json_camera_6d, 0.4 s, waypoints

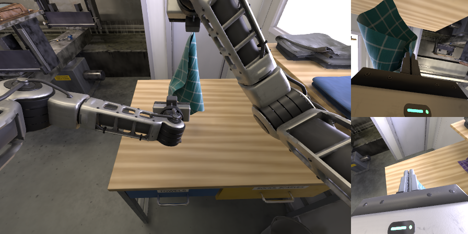R 49 -256 407, 10 -21 97, 99 7 -8, 2. L -12 -62 548, 0 -46 89, -100 -3 -1, 2. Base. Head 0 46. Camera 1357, 0 -70 -72
{"right": {"position": [0.049, -0.256, 0.407], "rotation": [0.054, -0.974, -0.220, 0.994, 0.073, -0.082], "gripper": 0.002}, "left": {"position": [-0.012, -0.062, 0.548], "rotation": [-0.033, 0.887, 0.460, -0.999, -0.030, -0.013], "gripper": 0.002}, "base": [0.000, 0.000, 0.000], "head": [0.002, 0.800]}

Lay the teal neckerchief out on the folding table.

{"right": {"position": [0.080, -0.206, 0.391], "rotation": [-0.123, -0.985, -0.117, 0.982, -0.138, 0.130], "gripper": 0.001}, "left": {"position": [-0.063, -0.054, 0.485], "rotation": [-0.225, 0.947, 0.230, -0.923, -0.283, 0.260], "gripper": 0.001}, "base": [0.000, 0.000, 0.000], "head": [0.002, 0.800]}
